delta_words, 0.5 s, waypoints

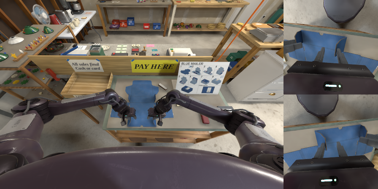R 74 683 262, -28 96 1, -96 -28 1, 40. L -72 683 261, 28 96 0, -96 28 0, 40. Base. Head 0 55. Camera 774, 0 82 57, 100 0 0

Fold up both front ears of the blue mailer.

R left 22 down 48 tipleft 6 L right 22 down 48 tipright 6 B500500500
